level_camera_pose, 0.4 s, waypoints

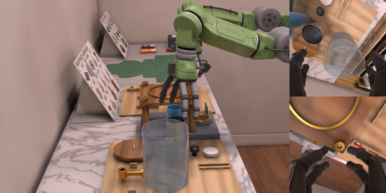R 173 496 1584, 4 100 2, -48 0 88, 40, tips 18 -28 146, 18 28 146, -18 27 146, -18 -27 146. L 82 456 1128, -16 99 -6, 40 1 -92, 126, tips 18 74 146, 18 -74 147, -18 -74 147, -18 74 146. Base. Camera 697, -1 35 94, 100 4 0
R543624646504600502452500588040t500500500i500500500m500500500r500500500 L521614532484599494540501408126t500500500i500500500m500500500r500500500 B500500500

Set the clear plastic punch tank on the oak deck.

R542622651503599511403500526039 L512614524497600497579501438126t500499501
